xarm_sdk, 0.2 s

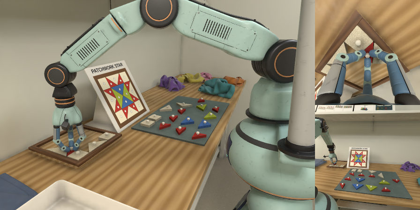R 571 276 38, 0 0 -100, 96 26 0, 12, tips 0 -14 146, 12 7 146, -12 7 146. Base. Camera 16 740 419, 42 -85 -33, -90 -44 1
arm.set_servo_cartesian([571.2, 276.3, 38.4, -179.9, 0.1, 105.3])
arm.set_gripper_position(69)
arm.move_thumb(0.0, -13.7, 146.1)
arm.move_index(11.5, 6.6, 146.2)
arm.move_middle(-12.3, 7.5, 145.9)
base.move(0.0, 0.0, 0.0)

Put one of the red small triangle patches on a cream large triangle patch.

arm.set_servo_cartesian([571.1, 276.2, 37.5, -179.8, 0.1, 105.3])
arm.set_gripper_position(139)
arm.move_thumb(0.0, -19.7, 146.6)
arm.move_index(17.6, 10.1, 146.7)
arm.move_middle(-16.5, 9.4, 146.0)
